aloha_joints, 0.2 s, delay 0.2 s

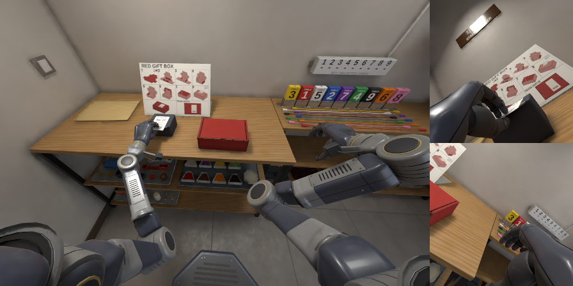R joints -14 52 50 124 -5 -113 -45, 470 -317 1004, 34 0 -94, 94 0 34, 75, tips 15 1 124, 21 91 126, 4 92 125, -12 93 121, -27 90 109. L joints -8 20 41 86 67 -35 -76, 640 337 895, 84 0 -54, -54 0 -84, 5, tips 15 -40 125, 21 -60 125, 4 -60 125, -13 -56 122, -28 -53 109. Torso joints 502. Base. Head 4 46. Camera 113 5 1364, 69 5 -72, 7 -100 0
[-0.140, 0.352, 0.724, 1.508, 1.172, -0.609, -1.324, 0.05, 0.015, -0.040, 0.125, 0.021, -0.060, 0.125, 0.004, -0.060, 0.125, -0.013, -0.056, 0.122, -0.028, -0.053, 0.109, -0.237, 0.913, 0.881, 2.164, -0.079, -1.964, -0.783, 0.78, 0.015, 0.001, 0.124, 0.021, 0.091, 0.126, 0.004, 0.092, 0.125, -0.012, 0.093, 0.121, -0.027, 0.090, 0.109, 0.502, 0.000, 0.000, 0.000, 0.069, 0.803]

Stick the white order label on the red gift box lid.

[-0.140, 0.353, 0.724, 1.505, 1.172, -0.609, -1.324, 0.00, 0.016, -0.048, 0.122, 0.021, -0.053, 0.124, 0.004, -0.057, 0.125, -0.013, -0.055, 0.121, -0.028, -0.056, 0.109, -0.238, 0.913, 0.881, 2.164, -0.079, -1.964, -0.782, 0.78, 0.015, 0.002, 0.124, 0.021, 0.091, 0.126, 0.004, 0.091, 0.125, -0.012, 0.093, 0.121, -0.028, 0.093, 0.107, 0.502, 0.000, 0.000, 0.000, 0.068, 0.803]
